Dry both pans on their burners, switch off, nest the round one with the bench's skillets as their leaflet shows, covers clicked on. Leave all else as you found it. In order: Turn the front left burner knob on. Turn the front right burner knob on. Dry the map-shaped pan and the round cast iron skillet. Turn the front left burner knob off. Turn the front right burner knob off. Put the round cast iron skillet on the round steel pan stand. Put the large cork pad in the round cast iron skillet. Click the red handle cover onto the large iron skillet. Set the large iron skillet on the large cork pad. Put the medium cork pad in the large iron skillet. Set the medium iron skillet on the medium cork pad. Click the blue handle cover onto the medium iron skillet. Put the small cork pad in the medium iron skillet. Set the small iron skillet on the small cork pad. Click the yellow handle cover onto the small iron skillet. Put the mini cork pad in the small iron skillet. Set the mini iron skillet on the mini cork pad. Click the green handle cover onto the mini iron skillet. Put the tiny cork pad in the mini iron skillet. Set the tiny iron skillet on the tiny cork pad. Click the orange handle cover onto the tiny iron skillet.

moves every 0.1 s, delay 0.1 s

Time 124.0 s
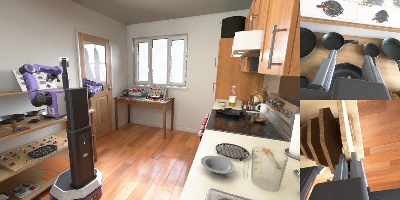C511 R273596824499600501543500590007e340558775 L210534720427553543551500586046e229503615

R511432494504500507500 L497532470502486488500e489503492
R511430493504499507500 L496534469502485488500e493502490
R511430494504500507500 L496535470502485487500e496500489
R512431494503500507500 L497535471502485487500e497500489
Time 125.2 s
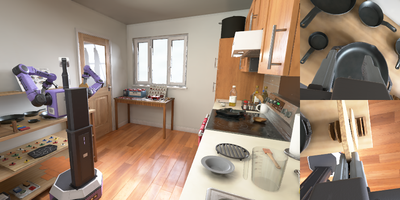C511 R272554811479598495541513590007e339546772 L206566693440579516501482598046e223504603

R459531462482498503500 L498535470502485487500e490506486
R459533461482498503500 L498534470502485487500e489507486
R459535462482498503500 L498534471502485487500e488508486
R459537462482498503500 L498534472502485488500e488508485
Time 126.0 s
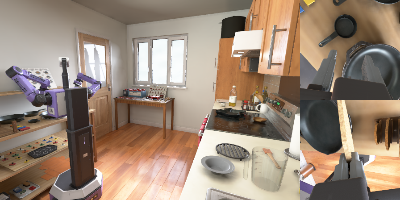C511 R248574789476588460536546581007e333550775 L205586676459591504467481593046e216509595

R468536460483499504500 L499534472502485488500
R473534460484499505500 L499533472502485488500
R476532460485500506500 L499533472502485487500e486516480
R479531459486500507500 L499533472502485487500e485519479
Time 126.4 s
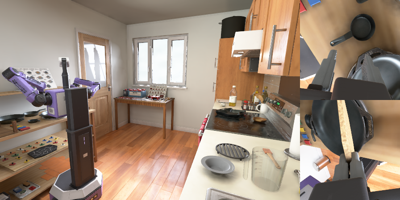C511 R237586777474579444533562571007e329554776 L204597667472596501450485585046e213511590

R480530459486500507500 L499534472502486487500e485521478
R480530458486500507500 L499534472502486488500e486521477
R480531458486500507500 L499533472502485488500e487522476
R480532458486500507500 L499533472502485488500e488523476
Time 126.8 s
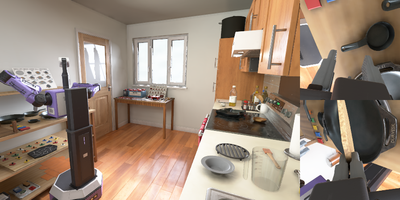C511 R230595764469567433529574561007e328559777 L204608658485599500435491576046e209518583

R480532458487500507500 L499531474502486488500e490523476
R482531461489500506500 L500523481501490491500e493517483
R484530465491501504500 Le496510490
R488528471
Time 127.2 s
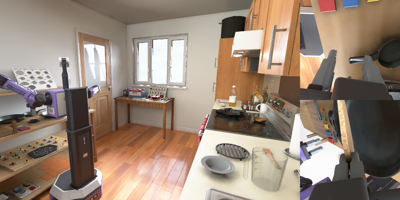C511 R223606749464554424522584549007e324565778 L203618650499600500424499565046e205525575

R490526478497501502500
R494522485
R496518490
R498512495
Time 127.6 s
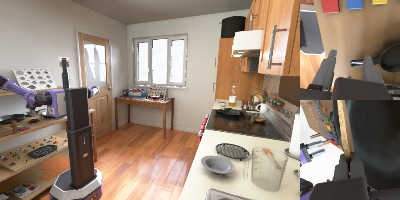C511 R220613743463550422521586546007e322567778 L204619649500600500423500564046e205525574

hold
hold
hold
hold
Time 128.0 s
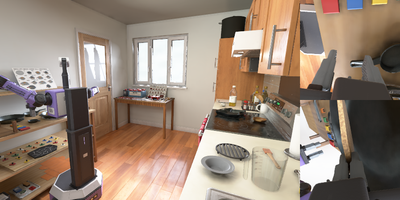C511 R220616742462550422521587545007e322568778 L204619649500600500423500564046e205525575

R500500500500499500521
hold
hold
hold
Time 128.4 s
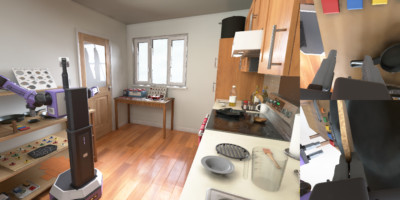C511 R220616742463550422521587545007e321568778 L204619649500600500423500564046e205525575

hold
hold
R500501500
R501505502502500499500
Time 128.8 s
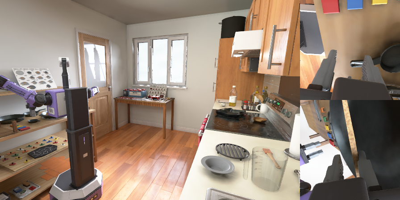C511 R220616742463550422521587545028e321568778 L204619649500600500423500564046e205525575

R503510505504500498500
R504513508505500497500
R505515509506500497500
R505516510506500497500
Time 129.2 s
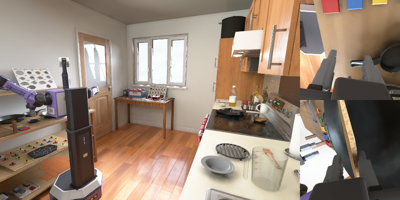C511 R221620744464554424523584549028e321568778 L204619649500600500423500564046e205525575

R505516510506500497500
R505516510506501497500
R505516510507500497500
R504516510507500497500
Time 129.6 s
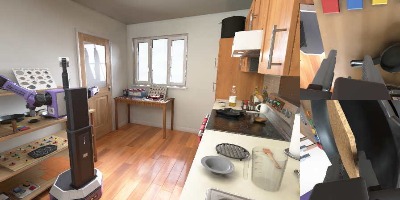C511 R222624746466559427525580554028e321568778 L204619649500600500423500564046e205525575

R504515510506500498500
R505508510505500498500
R506500511
R508489512
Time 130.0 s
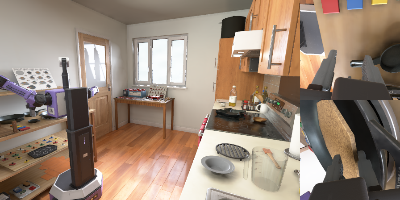C511 R224628750467565431527576559028e321567778 L204619649500600500423500564046e205525575

R512482511
R518473509
R525466506
R529461504
